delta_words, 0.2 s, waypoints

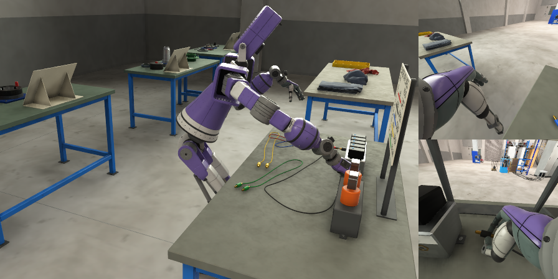R 632 711 1435, 30 87 39, 79 0 -61, 3, tips 18 34 105, 18 59 107, 6 44 67, -10 41 59. L 568 559 2263, 30 87 -40, -80 0 -60, 96, tips 15 12 123, 21 -106 124, 4 -106 125, -13 -107 122. Base. Camera 739, 1 35 94, 100 -3 0

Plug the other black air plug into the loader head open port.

R left 8 up 41 near 11 cw 1 close 3t500504498i501494497m500500497r500501499 L right 0 tipaway 0 B500500500
